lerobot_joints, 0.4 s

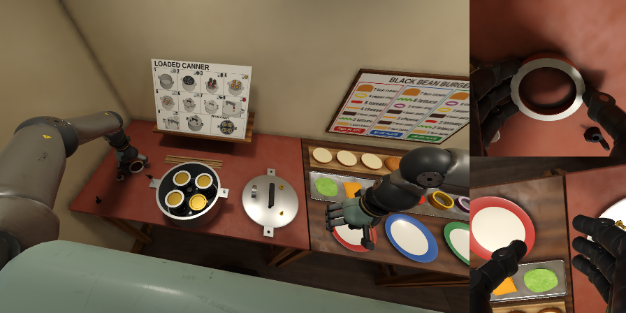R joints 107 64 -127 135 -69 -10 70, 354 -296 1008, 1 0 -100, 6 100 1, 45, tips 0 -30 145, 23 32 147, 0 32 147, -23 33 147. L joints 74 43 -128 38 -48 26 -151, 549 579 839, -2 3 -100, 34 -94 -3, 67, tips 0 42 145, 23 -34 146, 0 -42 146, -23 -35 146. Torso joints 876. Base. Camera 129 12 1594, 59 10 -80, 16 -99 0
{"right_j1.pos": 106.8, "right_j2.pos": 64.3, "right_j3.pos": -126.9, "right_j4.pos": 134.7, "right_j5.pos": -68.7, "right_j6.pos": -10.4, "right_j7.pos": 69.5, "right_grip.pos": 36, "right_thumb_x.pos": 0.0, "right_thumb_y.pos": -30.5, "right_thumb_z.pos": 145.3, "right_index_x.pos": 23.0, "right_index_y.pos": 32.5, "right_index_z.pos": 146.9, "right_middle_x.pos": 0.0, "right_middle_y.pos": 32.4, "right_middle_z.pos": 147.0, "right_ring_x.pos": -23.0, "right_ring_y.pos": 32.5, "right_ring_z.pos": 146.7, "left_j1.pos": 74.3, "left_j2.pos": 43.4, "left_j3.pos": -127.8, "left_j4.pos": 37.9, "left_j5.pos": -47.9, "left_j6.pos": 26.1, "left_j7.pos": -150.8, "left_grip.pos": 53, "left_thumb_x.pos": 0.0, "left_thumb_y.pos": 42.3, "left_thumb_z.pos": 144.6, "left_index_x.pos": 23.0, "left_index_y.pos": -34.2, "left_index_z.pos": 146.5, "left_middle_x.pos": 0.0, "left_middle_y.pos": -41.9, "left_middle_z.pos": 146.5, "left_ring_x.pos": -23.0, "left_ring_y.pos": -34.8, "left_ring_z.pos": 146.4, "t1.pos": 875.5, "forward.pos": 0.0, "left.pos": 0.0, "turn_left.pos": 0.0}

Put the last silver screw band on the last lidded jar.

{"right_j1.pos": 106.8, "right_j2.pos": 64.3, "right_j3.pos": -126.9, "right_j4.pos": 134.9, "right_j5.pos": -68.7, "right_j6.pos": -10.4, "right_j7.pos": 69.6, "right_grip.pos": 36, "right_thumb_x.pos": 0.0, "right_thumb_y.pos": -30.5, "right_thumb_z.pos": 145.2, "right_index_x.pos": 23.0, "right_index_y.pos": 32.7, "right_index_z.pos": 147.1, "right_middle_x.pos": 0.0, "right_middle_y.pos": 32.2, "right_middle_z.pos": 146.2, "right_ring_x.pos": -23.0, "right_ring_y.pos": 33.2, "right_ring_z.pos": 147.0, "left_j1.pos": 79.4, "left_j2.pos": 47.4, "left_j3.pos": -127.1, "left_j4.pos": 45.5, "left_j5.pos": -51.1, "left_j6.pos": 22.4, "left_j7.pos": -151.0, "left_grip.pos": 41, "left_thumb_x.pos": 0.0, "left_thumb_y.pos": 15.7, "left_thumb_z.pos": 138.8, "left_index_x.pos": 23.0, "left_index_y.pos": -20.5, "left_index_z.pos": 143.8, "left_middle_x.pos": 0.0, "left_middle_y.pos": -25.1, "left_middle_z.pos": 144.6, "left_ring_x.pos": -23.0, "left_ring_y.pos": -21.1, "left_ring_z.pos": 143.6, "t1.pos": 875.6, "forward.pos": 0.1, "left.pos": -0.1, "turn_left.pos": 0.0}
